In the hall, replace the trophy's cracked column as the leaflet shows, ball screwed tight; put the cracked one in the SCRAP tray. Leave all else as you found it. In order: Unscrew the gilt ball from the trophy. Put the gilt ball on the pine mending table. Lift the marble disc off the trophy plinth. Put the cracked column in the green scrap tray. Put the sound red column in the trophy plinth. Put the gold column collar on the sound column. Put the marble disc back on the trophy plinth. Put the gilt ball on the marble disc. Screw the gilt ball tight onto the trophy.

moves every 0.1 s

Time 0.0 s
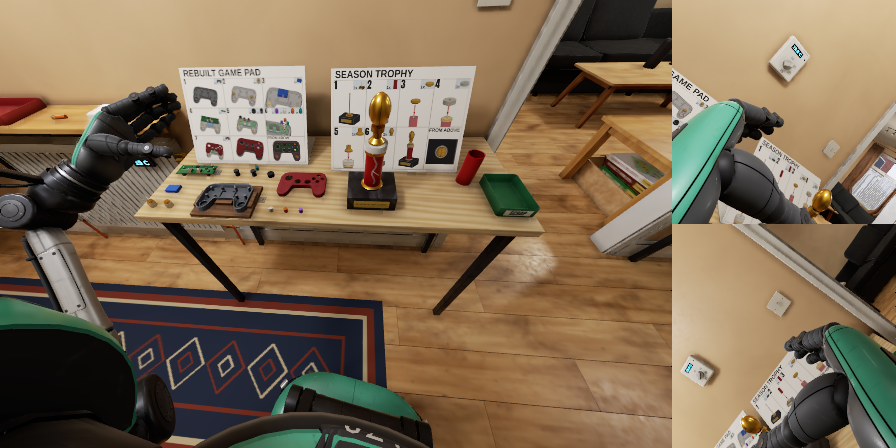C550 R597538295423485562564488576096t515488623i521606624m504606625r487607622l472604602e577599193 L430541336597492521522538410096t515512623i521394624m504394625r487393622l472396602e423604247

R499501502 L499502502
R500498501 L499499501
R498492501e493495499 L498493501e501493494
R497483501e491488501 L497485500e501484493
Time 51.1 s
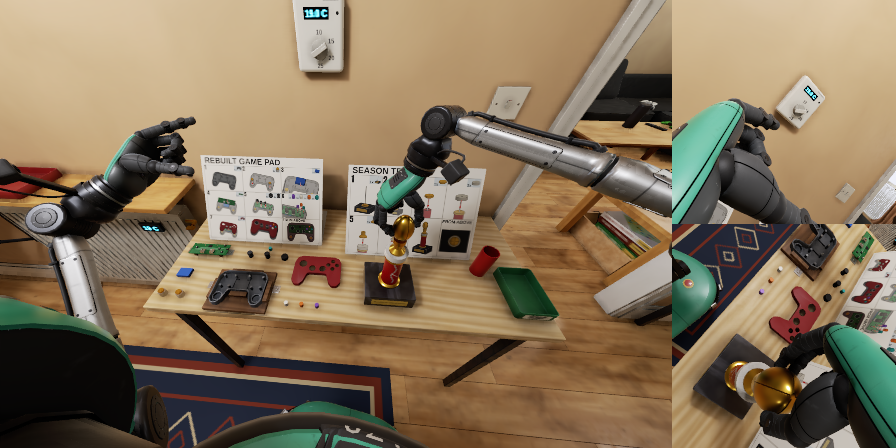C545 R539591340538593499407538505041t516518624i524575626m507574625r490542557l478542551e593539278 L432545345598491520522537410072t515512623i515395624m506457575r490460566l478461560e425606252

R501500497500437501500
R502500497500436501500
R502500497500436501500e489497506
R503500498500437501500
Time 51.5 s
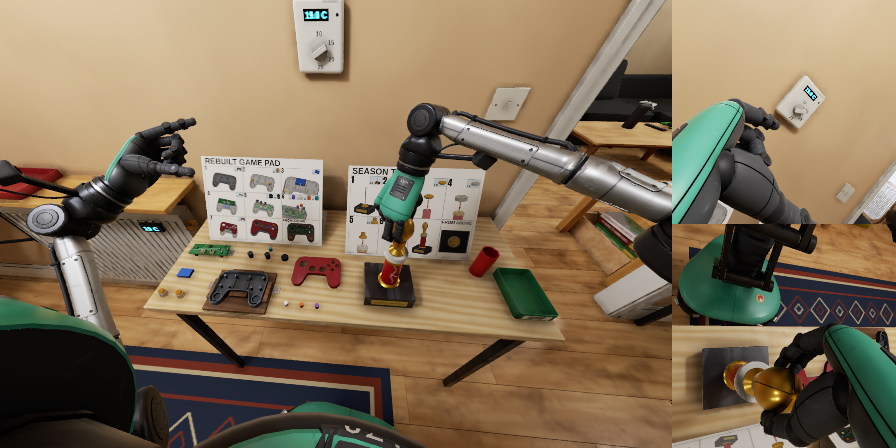C544 R539591340525593528438538431041t516519624i524575626m507575625r490542556l478542551e588539281 L432545345598491520522538410072t515512623i515395624m506457575r490460566l478461560e425606252

R503501499500437500500
R504501499500437500500e495493503
R504501500500437500500e499491501
R504501501500441500500e501491500
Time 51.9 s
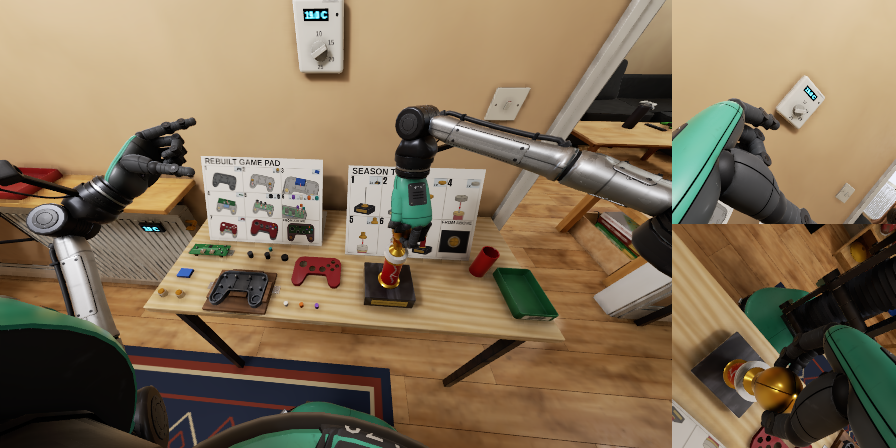C545 R540591339490592537523538410041t515519624i524575626m507575625r490542556l478542551e587537282 L432545345598491520522538410072t515512623i515395624m506457575r490460566l478461560e425606252

R502501500500461500500
hold
R500501500
hold
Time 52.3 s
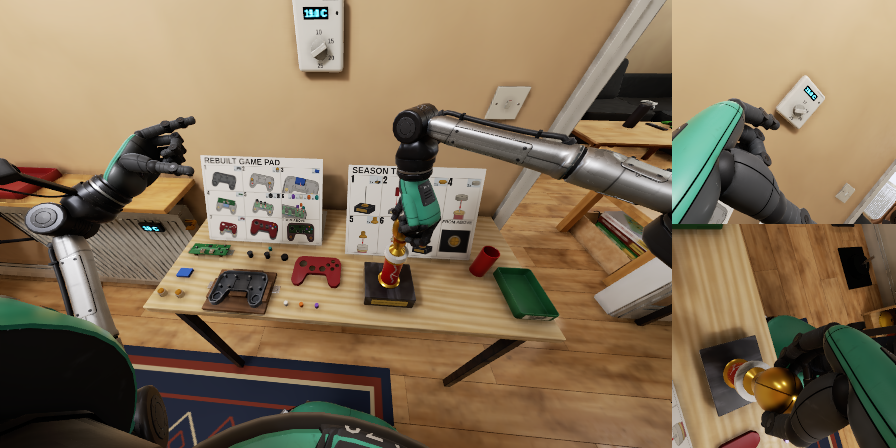C545 R540590339478593531552538423041t514519625i524575626m507575625r490542556l478542551e588536281 L432545345598492520522538410072t515512623i515395624m506457575r490460566l478461560e425606252

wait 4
Rt501509498i500494499m500495499r500501500
R500501500500501500500t500503500i500498500m500498500r500501500
R499501500500503500500t500499500i500501500m500501500r500499500
R499501500500508500500t500499500i500502500m500501500r500499500
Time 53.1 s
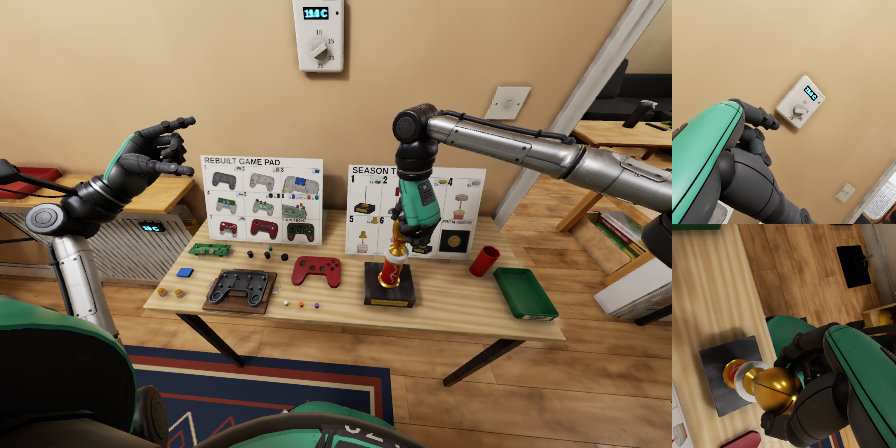C545 R540590339479593531551538423043t514518625i524575626m507575625r490543556l478542551e588536281 L432545345598491520522538410072t515512623i515395624m506457575r490460566l478461560e425606252

R498501500499527499500t500498500i500502500m500502500
R496501500499548499500t500498500i499502500m500502500
R495501500499560499500t500495500i499504500m500505500r500500502l500499501e499503500
R496501500500563499500t500496500m500504500r500500504l500499503e503501498
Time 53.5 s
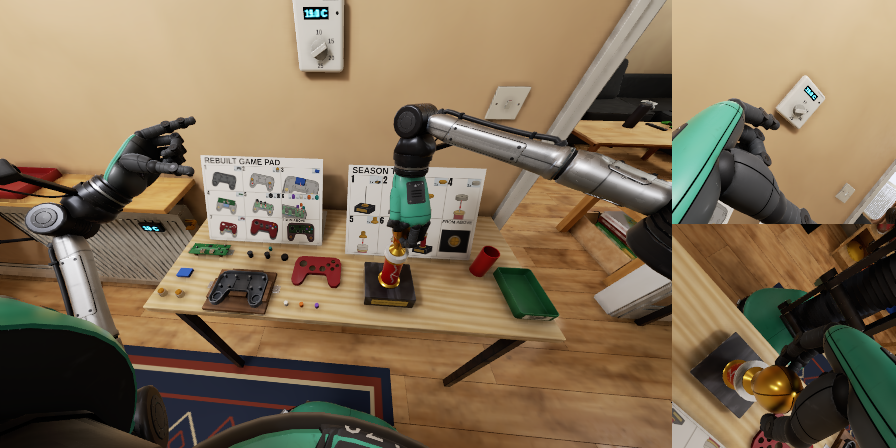C545 R539590339500593537501537407049t514515625i523579626m507579625r490542556l478542551e586538282 L432545345598491520522537410072t515512623i515395624m506457575r490460566l478461560e425606252

R497500502500564499500t501498500i500502500m500502500r500499507l501498506e506501496
R498500502500563500500l500499504
R498501503499563500500r500500503
R499501503499563499500r500500502l500500502e513499492
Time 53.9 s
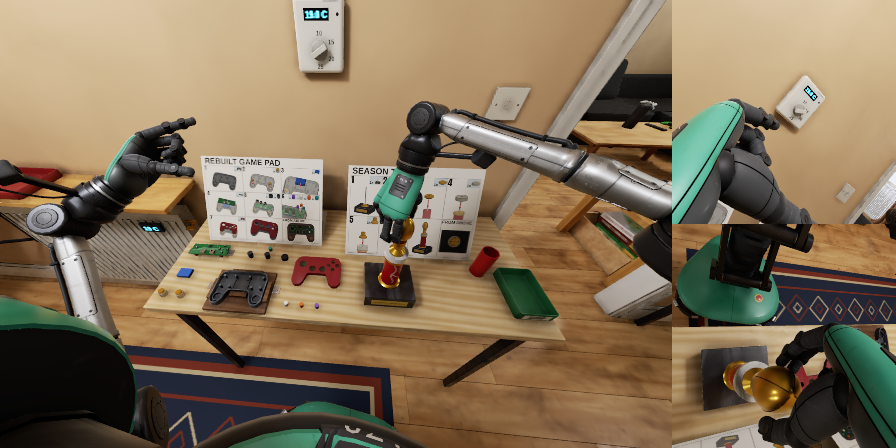C545 R539591340529593524429537440053t515513625i523581626m507581625r490541563l478540556e589539281 L432545345598492520522538410072t515512623i515395624m506457575r490460566l478461560e425606252

R499501504500563499500r500500502
R500500504500563499500r500500502
R501501503500563499500l501500502e515494491
R502501503500563499500r500499501
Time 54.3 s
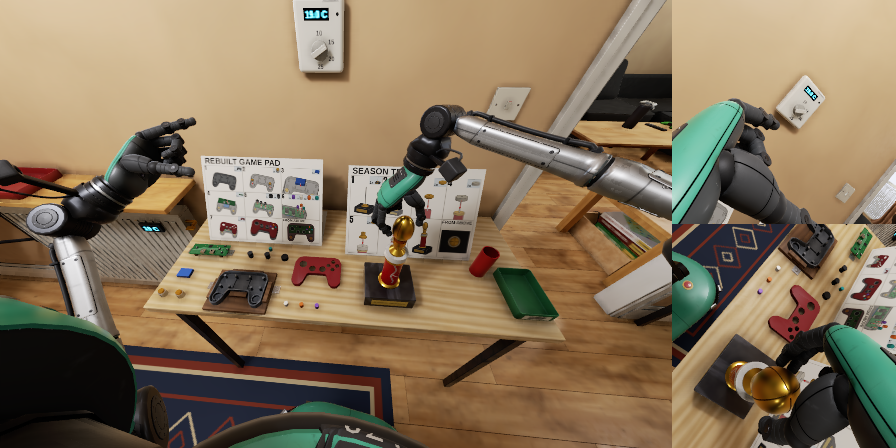C545 R539590340538593497408538506053t515513625i523581626m507581625r490541565l478540558e594538278 L432545345598491520522537410072t515512623i515395624m506457575r490460566l478461560e425606252

R502502502500563499500
R503501502500563500500l500499501e511489492
R504501502500563499500
R504501501500563499500
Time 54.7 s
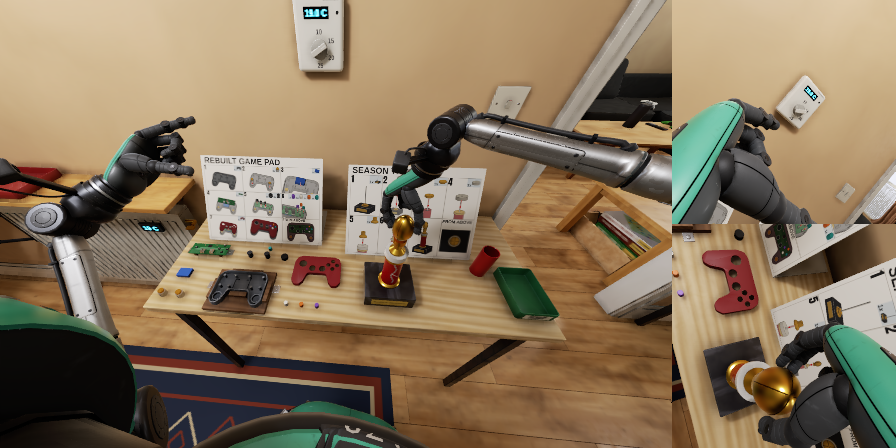C545 R540590340518593467454538581053t515513625i523581626m507581625r490540566l478539560e598534275 L432545345598491520522537410072t515512623i515395624m506457575r490460566l478461560e425606252

R504502500499564499500
R504501499499564499500e498491501
R504501498499563499500e495490503
R503501498500563498500e492491505
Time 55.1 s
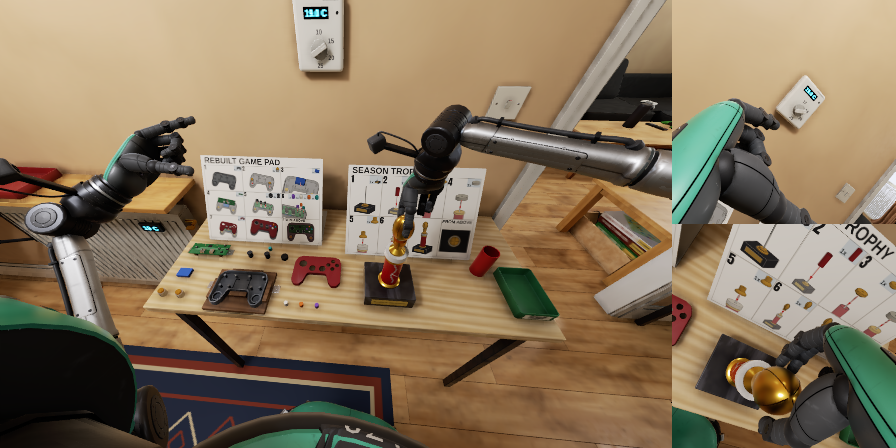C545 R540590340486592465533538586053t515513625i523581626m507581625r490540566l478539560e598532274 L432545345598491520522538410072t515512623i515395624m506457575r490460566l478461560e425606252

R502501497500563498500
R502502496499563499500
R501502496499563499500e487499509
R500502496499563499500e486499509
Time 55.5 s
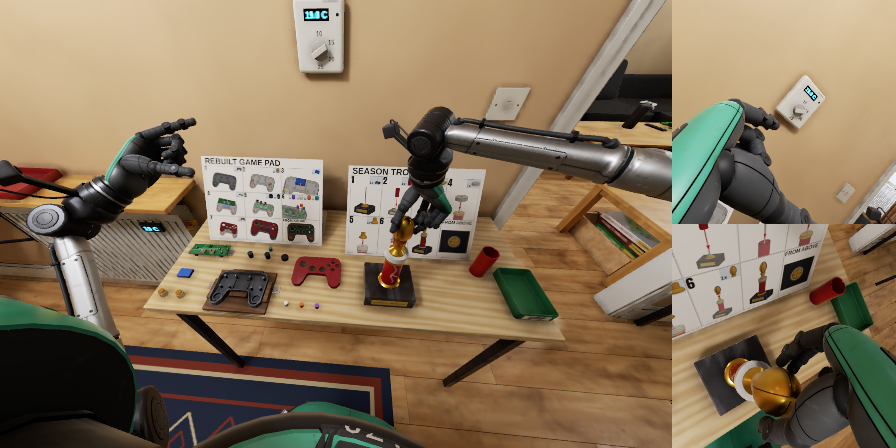C545 R540591340464593488588538529053t515513625i523581626m507581625r490540566l478539560e594531277 L432545345598491520522537410072t515512623i515395624m506457575r490460566l478461560e425606252

R499501496499563499500e485502510
R498500496499559499500e487503508
R499502497499539499500
R499500499
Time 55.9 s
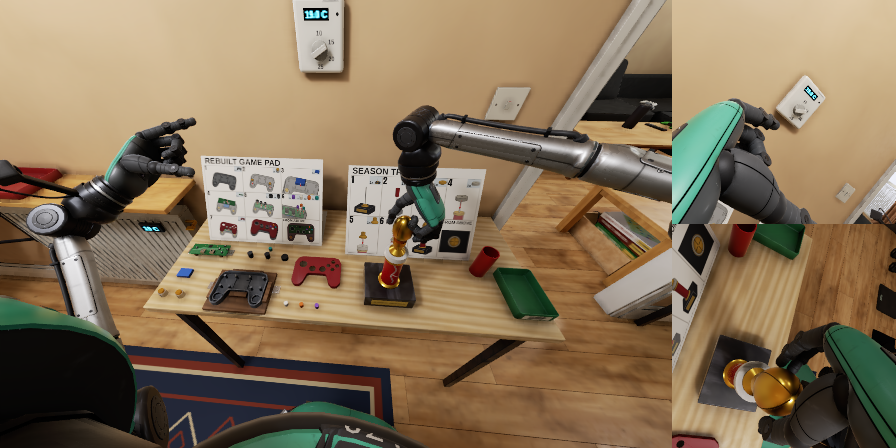C545 R540590339467593516584537461053t515513625i523581626m507581625r490540566l478539560e590533280 L432545345598491520522537410072t515512623i515395624m506457575r490460566l478461560e425606252

hold
hold
hold
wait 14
R500501500500498500500t500503500i500497500m500497500
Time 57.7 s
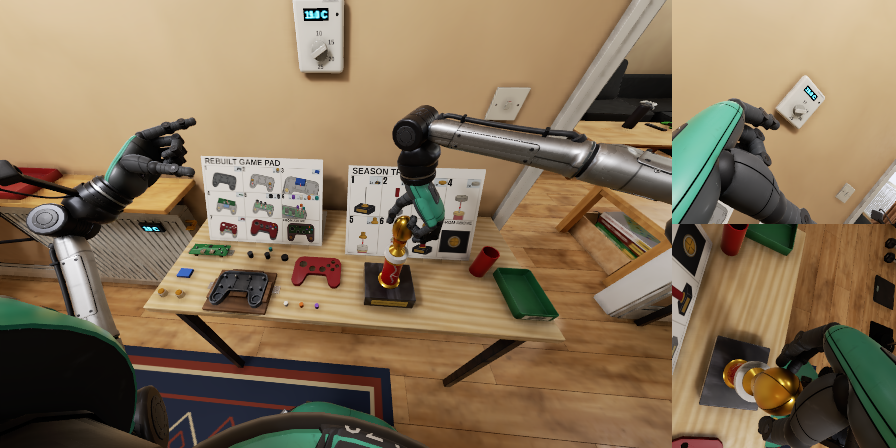C545 R540591339467593517583537459053t515513625i523581626m507581625r490540566l478539560e589533280 L432545345598491520522538410072t515512623i515395624m506457575r490460566l478461560e425606252

R501501500500491501500t500508500i500492500m500491500
R502501501500471501500t500512500i500488500m500488500
R502501503500451501500t500511500i500487500m500488500
R501501504501440501500t499503499i500499499m500500499e511494493
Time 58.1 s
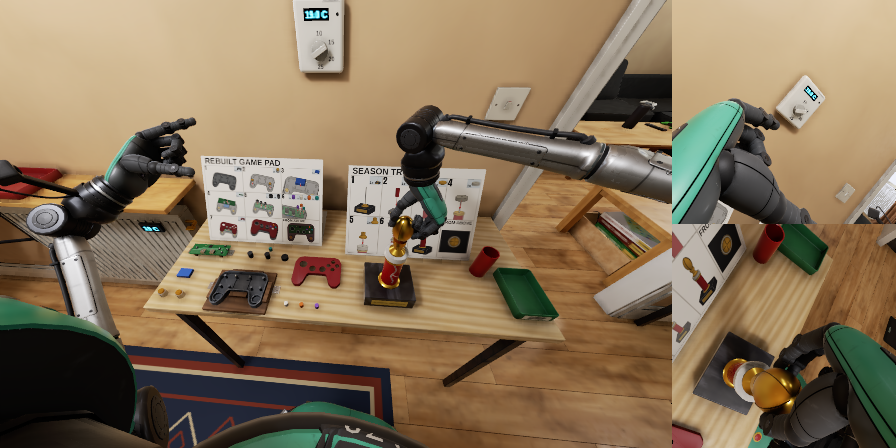C545 R541591339463593503592538491042t515517625i524574626m507573626r490540566l478539560e592533279 L432545345598491520522538410072t515512623i515395624m506457575r490460566l478461560e425606252

R499501504501438501500t500510498i500498499m500499498r500501498l501501498e513493491
R498501504501437501500t500516496i499496498m499497497r500500497e512497492
R498501504501437501500t500515497i499493498m499494498r500500497l501500497e511498492
R498500504501437501500t500516497i499491498m500492498r500500497l501500497
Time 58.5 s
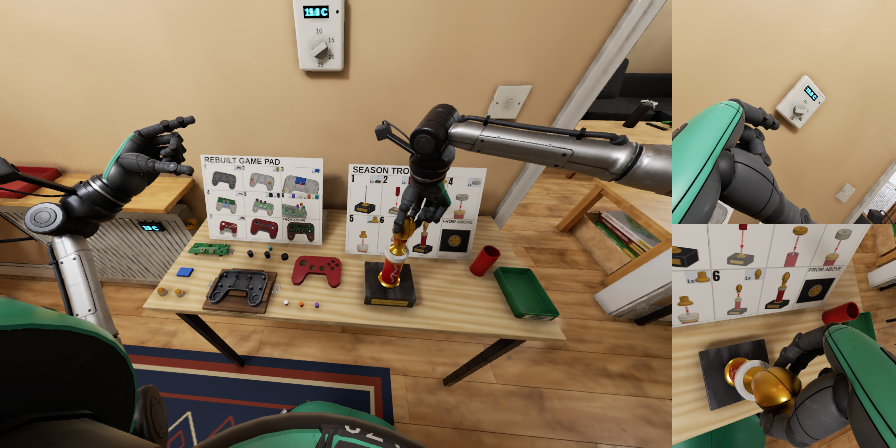C545 R540590340474593473566538565041t516518624i524575625m506574625r490540563l479540558e596531276 L432545345598491520522537410072t515512623i515395624m506457575r490460566l478461560e425606252

R498500503501437502500r500500497
R497500502501437502500r500500497l500500498
R496500501501437502500m500493499r500500497l500500498e504505498
R496500500501437502500e500504501
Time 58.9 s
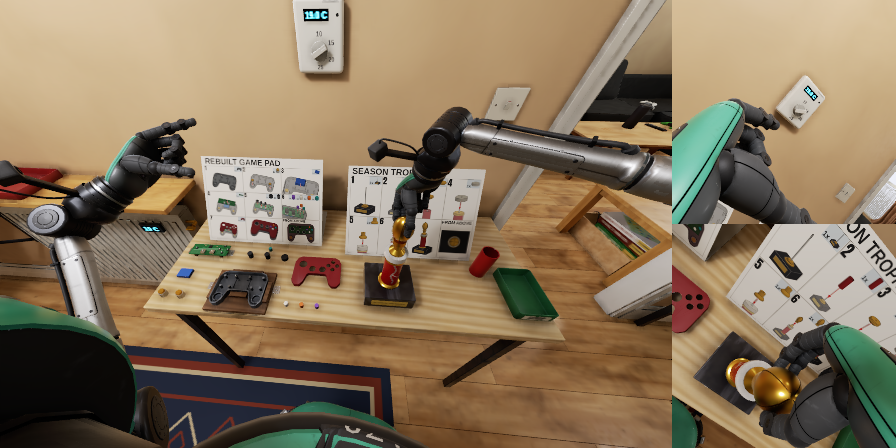C545 R540591340504593462492538592041t516518624i524575625m507574625r490540560l479540554e598533274 L432545345598492520522538410072t515512623i515395624m506457575r490460566l478461560e425606252

R496500499501437502500t499515498r500501497l500501498e498505502
R496499498501436502500e494506505
R496500498500436501500e491507506
R497500497500437501500t498515497i499491499r500501499l500501498e489507508
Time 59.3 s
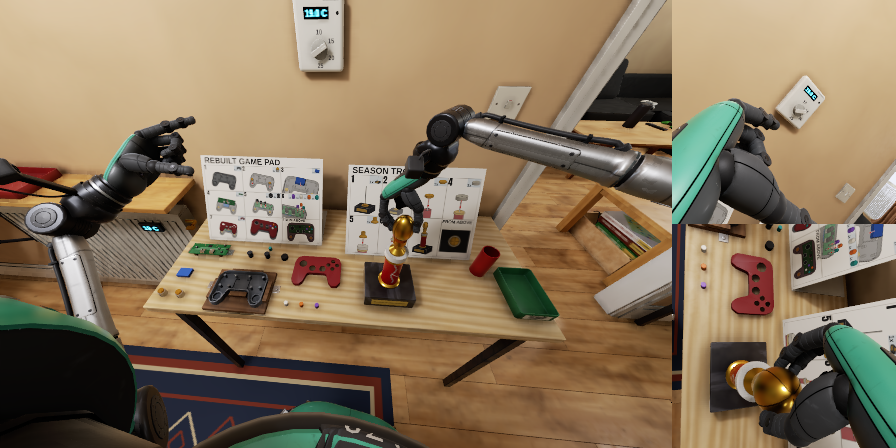C545 R540590340532593479424538552041t517518625i524575625m506574625r490541557l478541552e596536276 L432545345598491520522537410072t515512623i515395624m506457575r490460566l478461560e425606252

R498499497500437502500
R499500496500437502500
R500500496500437501500r499501499e486502508
R500500496500437501500e486498508
